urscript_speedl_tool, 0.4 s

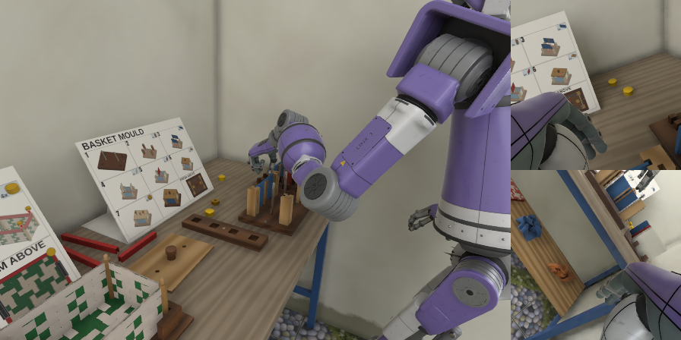R 603 534 876, -6 93 36, -96 -15 25, 96, tips 15 -12 123, 21 106 124, 4 106 125, -13 107 122. L 44 364 954, 12 96 27, 92 0 -40, 19, tips 15 -30 124, 24 -64 126, 7 -65 125, -10 -40 66. Base. Camera 1303, 1 36 93, 100 -4 0

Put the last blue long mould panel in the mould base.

speedl(in_tool([0.000, 0.000, 0.000, 0.00, 0.00, 0.00]), a=5) # right
rq_move(0) # right
set_thumb([0.000, 0.000, 0.000]) # right
set_index([0.000, 0.000, 0.000]) # right
set_middle([0.000, 0.000, 0.000]) # right
set_ring([0.000, 0.000, 0.000]) # right
speedl(in_tool([0.246, -0.032, 0.068, -0.01, -0.42, 0.06]), a=5) # left
rq_move(203) # left
set_thumb([0.000, 0.000, 0.000]) # left
set_index([0.000, 0.000, 0.000]) # left
set_middle([0.000, 0.000, 0.000]) # left
set_ring([0.000, 0.000, 0.000]) # left
set_base([0.000, 0.000, 0.000])
